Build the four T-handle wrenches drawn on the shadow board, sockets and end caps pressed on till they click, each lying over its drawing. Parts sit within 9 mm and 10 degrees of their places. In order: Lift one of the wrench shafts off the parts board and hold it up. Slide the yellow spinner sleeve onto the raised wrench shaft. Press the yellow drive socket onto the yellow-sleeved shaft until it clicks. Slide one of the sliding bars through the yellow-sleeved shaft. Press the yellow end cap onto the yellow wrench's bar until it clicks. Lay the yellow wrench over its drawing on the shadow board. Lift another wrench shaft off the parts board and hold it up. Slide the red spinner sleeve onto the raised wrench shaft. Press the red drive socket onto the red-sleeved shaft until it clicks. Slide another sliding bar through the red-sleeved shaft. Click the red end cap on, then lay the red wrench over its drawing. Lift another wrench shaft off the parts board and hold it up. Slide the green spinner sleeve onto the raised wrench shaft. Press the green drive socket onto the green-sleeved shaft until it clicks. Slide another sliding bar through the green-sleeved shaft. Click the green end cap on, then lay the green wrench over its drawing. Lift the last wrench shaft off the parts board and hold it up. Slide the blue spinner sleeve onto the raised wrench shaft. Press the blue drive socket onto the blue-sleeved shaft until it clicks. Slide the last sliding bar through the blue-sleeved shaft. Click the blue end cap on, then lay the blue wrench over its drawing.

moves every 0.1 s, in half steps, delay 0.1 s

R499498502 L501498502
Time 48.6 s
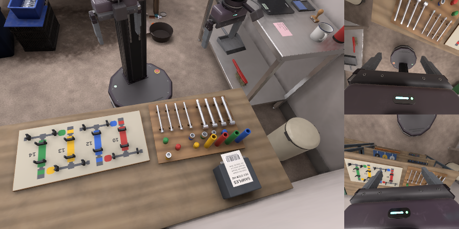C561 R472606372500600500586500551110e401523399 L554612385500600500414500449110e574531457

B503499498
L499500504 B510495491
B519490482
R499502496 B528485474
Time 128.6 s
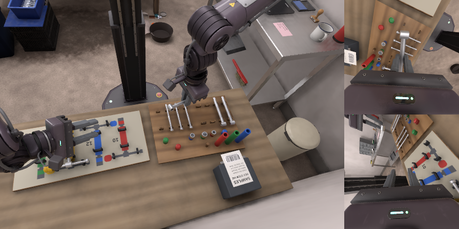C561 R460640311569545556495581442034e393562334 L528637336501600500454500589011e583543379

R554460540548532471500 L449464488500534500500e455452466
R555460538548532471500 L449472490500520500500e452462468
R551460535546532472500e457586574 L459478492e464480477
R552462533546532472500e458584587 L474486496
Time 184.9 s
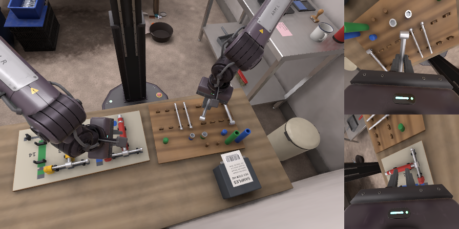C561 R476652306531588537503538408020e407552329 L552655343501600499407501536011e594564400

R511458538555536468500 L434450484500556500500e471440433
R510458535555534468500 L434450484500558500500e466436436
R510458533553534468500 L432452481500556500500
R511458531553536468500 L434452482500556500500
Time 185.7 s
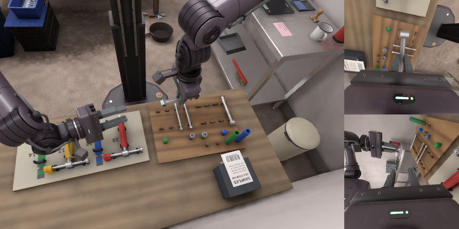C561 R481632320587510548503596473034e384577344 L523634334501600500470501595011e579539375

R511466521546530472500 L457480492e465490475
R518472519539526476500 L472488495500502502500
R537484517524518485500 L488494499
R553498517512508493500
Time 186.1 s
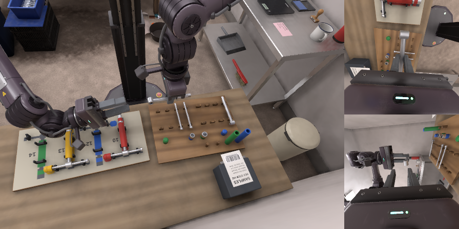C561 R482626324594483529518598500034e377593363 L514630332501600500476500597011e571533370

R550504514 L502498500500500500500
R536504511 L502500500
R518502509500502500500
hold
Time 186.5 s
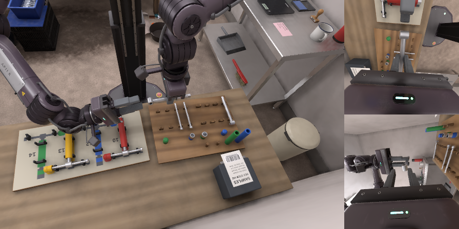C561 R492626326595478524521598505034e381599366 L514630332501600500476500597011e570533369

hold
hold
hold
L501498502
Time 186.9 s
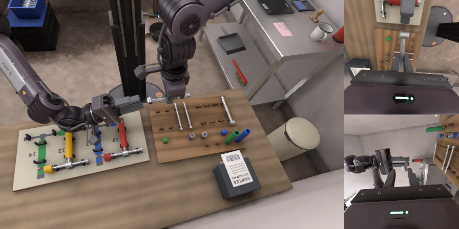C561 R492626327595478523521598505034e381599367 L513630332501600500476500597011e571533369

R503500503 L501498502
R505498503 L503498503
R503498503
hold
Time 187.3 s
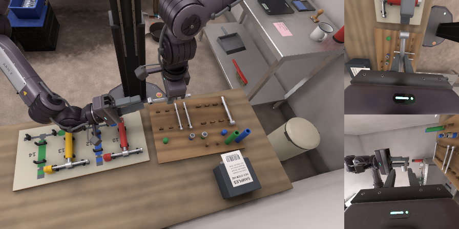C561 R493626327595478523521598505034e382600366 L514630332501600500476500597011e571533369

hold
R515500506
R528500511
R532500512
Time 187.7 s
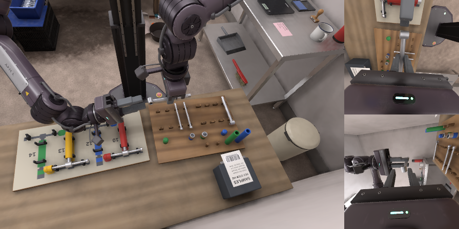C561 R494627327595478523521598505034e382600366 L514630332501600500476500597011e571533369

R529498509500498500500
R521498507
R513500505500500500466
R509498504
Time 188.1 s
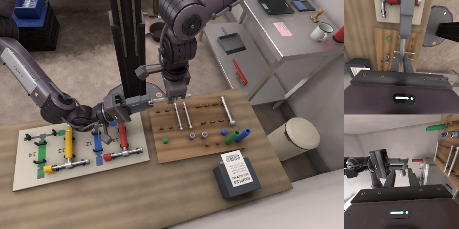C561 R500627329594478524521598506034e386602365 L514630332501600500476500597011e571533369

R505498505
hold
hold
hold
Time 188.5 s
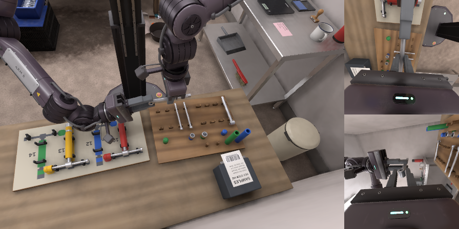C561 R501627329595478524521598505019e387602366 L514630332500600500476500597011e571533369

hold
R501498502
hold
hold
L501500502500500500512
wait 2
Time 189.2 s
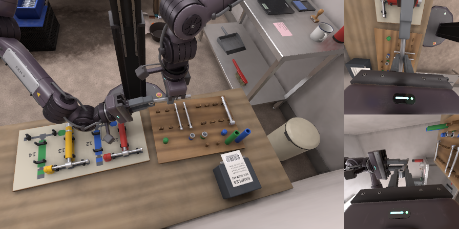C561 R502627329595478524521598506017e387602366 L514630332500600499476501597011e571533370

hold
L499498504
R500498502
L501496502
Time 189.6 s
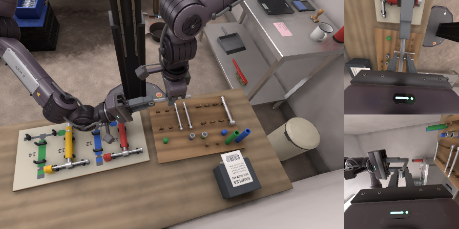C561 R502627329595478524521598505017e387602365 L514630332500600500476500597023e571533370

L514480503e502476507
L528464505e512456519
L557464502e527468531
L585474498500500500512e545484544
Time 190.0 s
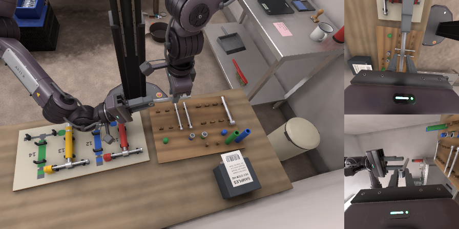C561 R501627329595478524521598505017e387602365 L518625332501600500476500597023e572528372

L607484493e550492549
L619492492e547500551
L622492491e543498552
L620492490
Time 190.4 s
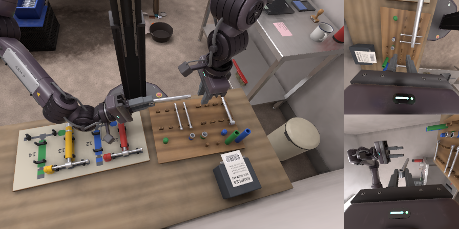C561 R502627329595479524521598505017e387602365 L542622330500600500476500597029e584526383

L618492488
L614498489
L597520482
L574546475
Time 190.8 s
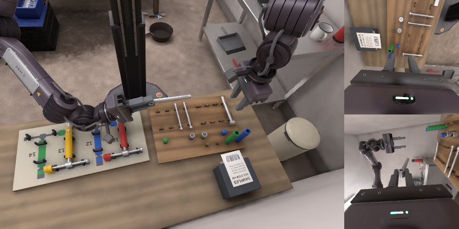C561 R502627329595479524521598505017e387602365 L568622327500600500476500597035e591527393

L545572468
L520586462
L506582466
L500566475
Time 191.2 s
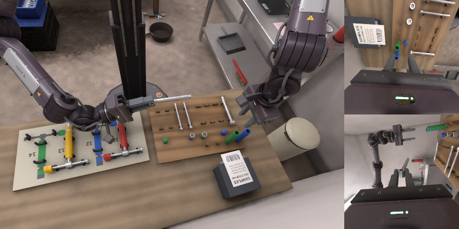C561 R502627329595479524521598505017e387602365 L578638320500600500476500597035e589534387

L497546485
L498528491
L499512496
hold
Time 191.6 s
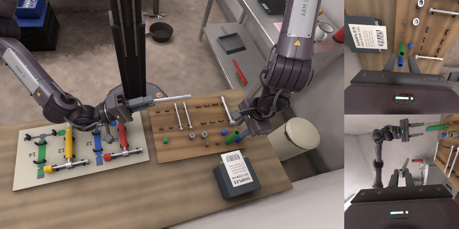C561 R502627329595478524521598505017e387602365 L578647316500600500476500597035e585541381

L498498501500500500500
hold
L499500504
L497516503
L495532503
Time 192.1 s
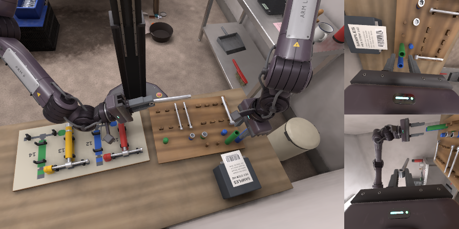C561 R502627329595478524521598505017e387602365 L578648316500600500476500597035e585541381

L495536503
L497530503
L499522504
L500514502500500500465
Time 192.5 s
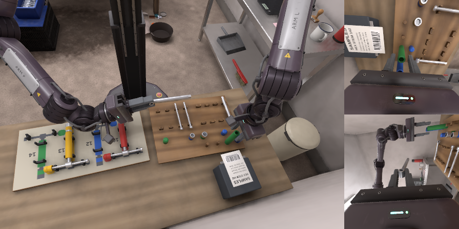C561 R502627329595479524521598505017e387602365 L578655316500600500476500597035e584545379

L500508502
L497504503
L497502503
hold
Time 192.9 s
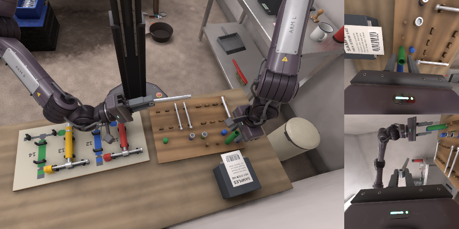C561 R502627329595478524521598505017e387602365 L578658316500600500476500597024e583547379

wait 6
L497498503
hold
hold
L498474501
L497450503500500502500
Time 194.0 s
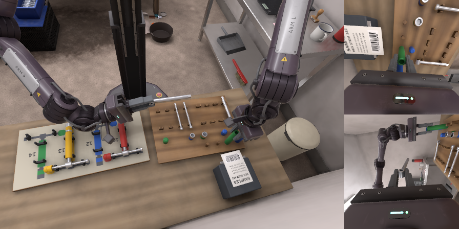C561 R502627329595478524521598505017e387602365 L578658316500600500476500597021e583547379

L494442507498500508500
L489444512496500516500
L481456520492500531500
L474472531488500549500
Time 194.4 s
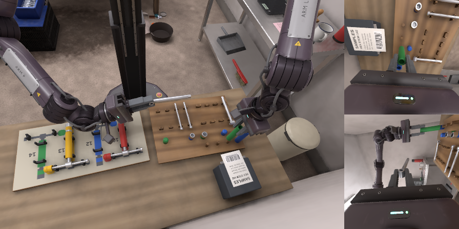C561 R502627329595478524521598505017e387602365 L577649317496600499476500597021e587542384

L468480538486500558500
L466478539484500564500
L466474539484500566500
L465470541484500566500
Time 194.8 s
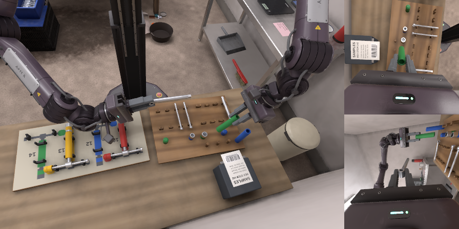C561 R502627329595479524521598505017e387602365 L570642324455589489476500597021e597545401

L465468541484500566500
L468468539484500564500
L472468540484500564500
L474466541484500564500
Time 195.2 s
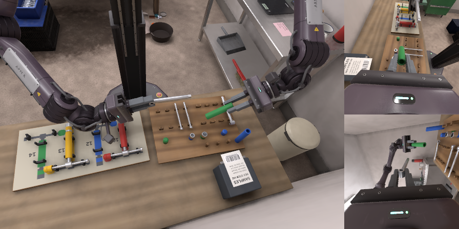C561 R502627329595479524521598505017e387602365 L564636332422560481476500597021e601552413

L478468538486500558500
L479472534488500549500
L476480523491500537500
L470488511494500523500
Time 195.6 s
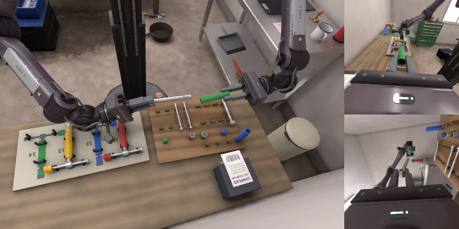C561 R502627329595479524521598505017e387602365 L558628341404513477477500597021e601562420

L468492503497500512500
L471496499
L482498498
hold
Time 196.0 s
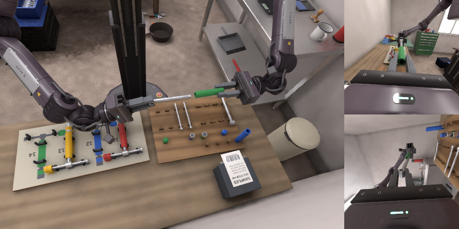C561 R502627329595479524521598505017e387602365 L553627342403501477477500597021e599567423

hold
hold
L489504502500500502500
L480508499499498504500
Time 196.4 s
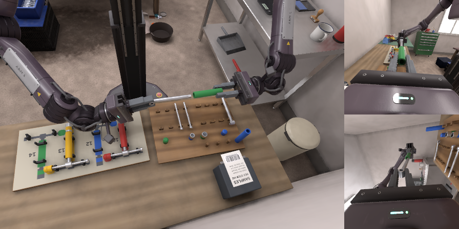C561 R502627329595479524521598505017e387602365 L552627341403501477477500597021e599567423

L470506497
L464500495500500500500
L451498490
L435498486
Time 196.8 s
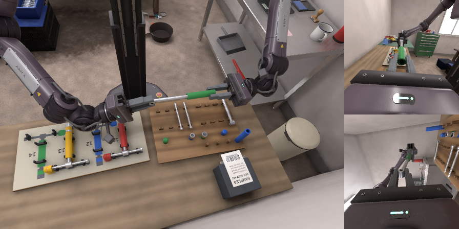C561 R502627329595479524521598505017e387602365 L545628340403500476476500597021e598570422

L426498484
L422496483e492514482
L430496485
L443496488
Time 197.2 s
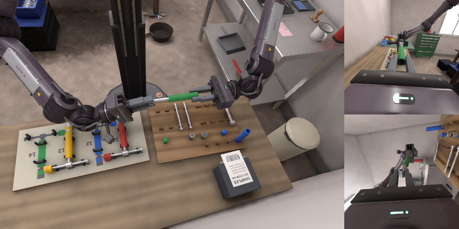C561 R502627329595478524521598505017e387602365 L529628336403500476476500597021e597573420

L460498494
L474498498
L485498501
hold
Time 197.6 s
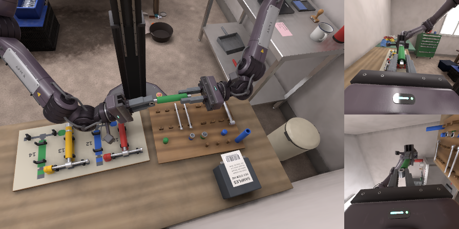C561 R502627329595478524521598506017e387602365 L522628334403500476476500597021e596575418

hold
L500498502500500500512
hold
hold
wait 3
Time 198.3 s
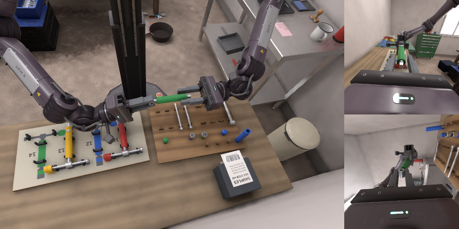C561 R502627329595479524521598505017e387602365 L522628334403500476476500597033e596576418

L501500502
L523500508
L546500513500500498500
L555508509503500486500
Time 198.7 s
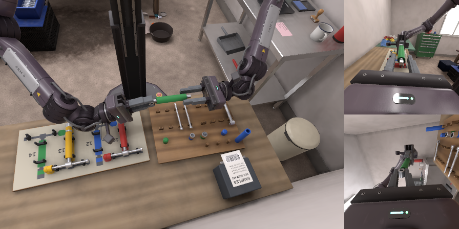C561 R502627329595479524521598505017e387602365 L524628335403500476476500597033e596575419

L551520502507500473500
L538534489511500455500
L526546478515500440500
L521550474517502432500
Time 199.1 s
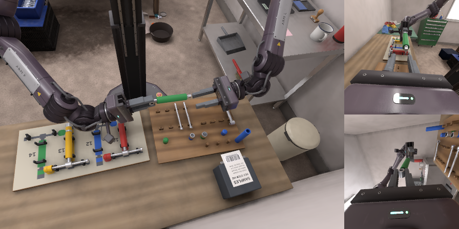C561 R502627329595479524521598505017e387602365 L536634334406526476475499597033e599567418

L522550477517502430500
L526550478517500430500
L530548477517500430500
L532546477518500428500e474478420
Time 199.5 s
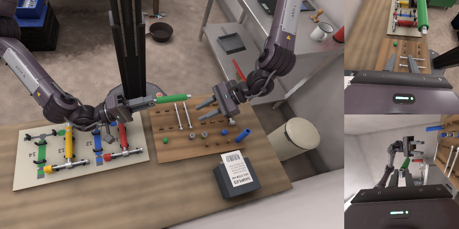C561 R502627329595479524521598505017e387602365 L542646328433572484476499597033e599560409

L533544475518500428500e463480409
L530540477515500432500e453488406
L528536480513500439500e444494408
L522530485512500451500
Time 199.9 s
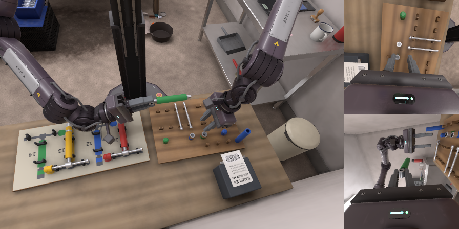C561 R502627329595479524521598505017e387602365 L549655323478597495476500597033e592557391

L515528489509500465500
L507528496505500481500
L501526502
L501516504
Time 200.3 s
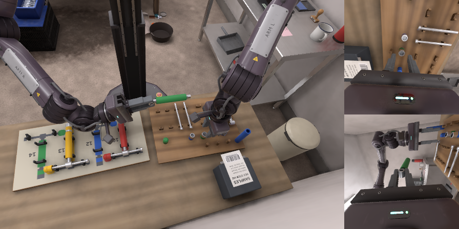C561 R502627329595478524521598505017e387602365 L552662320500600501476499597033e582557379

hold
hold
L498498501
hold
hold
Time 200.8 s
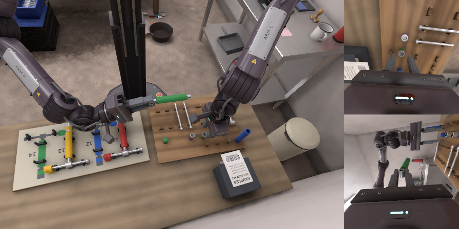C561 R502627329595479524521598505017e387602365 L553663320500600500476500597033e581558379

L500502502498488500500
L500504502498474500500
L499504504500468500500
L500504502500466498500
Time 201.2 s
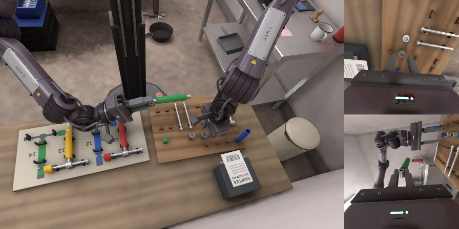C561 R502627329595479524521598505017e387602365 L553664320500600500467500594033e582559379

L500510502500468498500
L498514501500474500500
L500520502500486500500
L500524502498494500500
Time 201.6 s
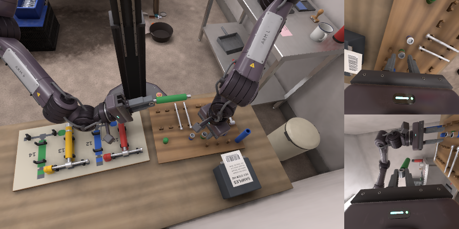C561 R502627329595479524521598505017e387602365 L553666320501600500446500584033e581562379

L500520502
L500514502500500500467
L499510504
hold
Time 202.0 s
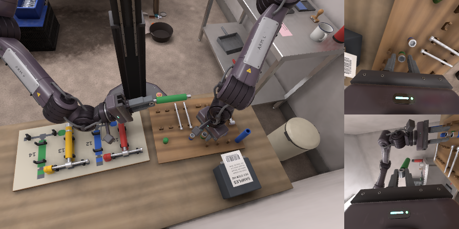C561 R502627329595479524521598505017e387602365 L553671320501600500443501582033e579565379

L500500502
hold
hold
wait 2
L499474504498500501500
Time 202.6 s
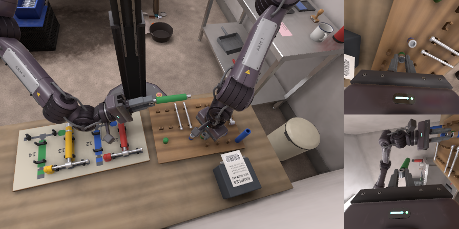C561 R502627329595479524521598505017e387602365 L553672320501600500443500582019e579565379

L499452506496502507500
L496446509490504524500e543476541
L492450517482508541500e562480575
L490450522477510554500e564486592
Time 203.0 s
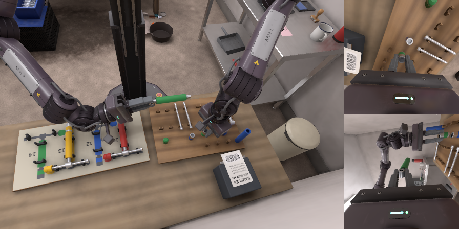C561 R501627329595478524521598505017e387602365 L552664321492600496445499583019e585561384

L488448526472512563500
L488446524472512565500
L490444524472512565500
L490440524470514565500
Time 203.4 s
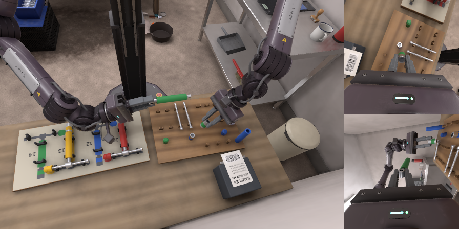C561 R502627329595479524521598505017e387602365 L550653326450584480454493588019e598560406

L491438527470514565500
L493438529470512565500
L495440530472512565500
L497444528475512560500
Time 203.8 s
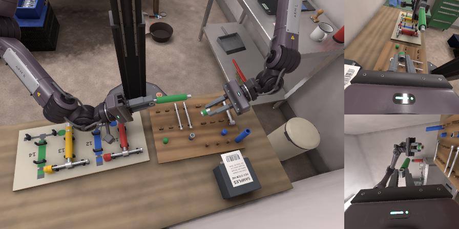C561 R502627329595479524521598505017e387602365 L548640331415545472466494594019e600562418

L496450526477510550500
L486462517483506537500
L475476508490504524500
L471486501495502513500
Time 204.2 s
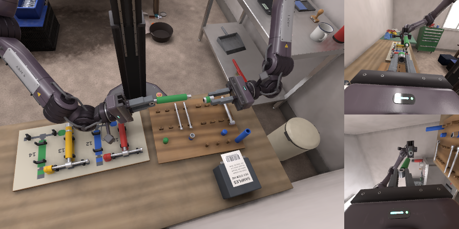C561 R502627329595479524521598505017e387602365 L548630336404509474474499597019e599569420

L470494497
L480498497
hold
hold
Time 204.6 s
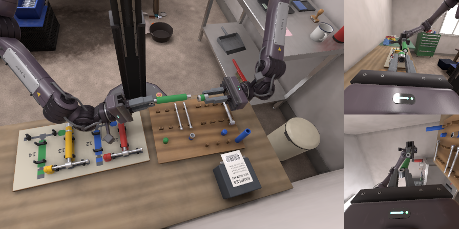C561 R502627329595479524521598505017e387602365 L542628336403500476476500597019e598572420

L487498509
L478500513
L476500513500500502500
L477498509
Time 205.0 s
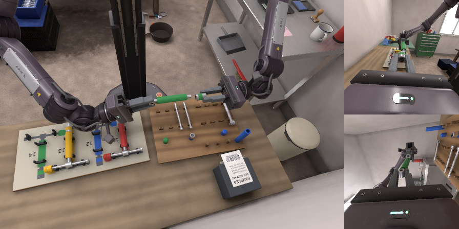C561 R502627329595479524521598505017e387602365 L540628337403500476476500597019e598572421

L480498505
L481498502
L480500499
L478498497
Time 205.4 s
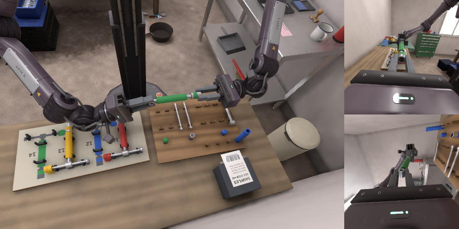C561 R502627329595479524521598505017e387602365 L536628338403499476476500597019e597573422

L472498495500502502500
L468496496
L462496495500504502500
L460496494
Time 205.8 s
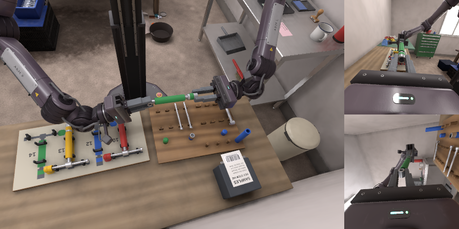C561 R500627328595479524521598505017e386602365 L533629337403499476476500597019e597574421

L460494494
L459494498499504504500
L459494498
L461494499
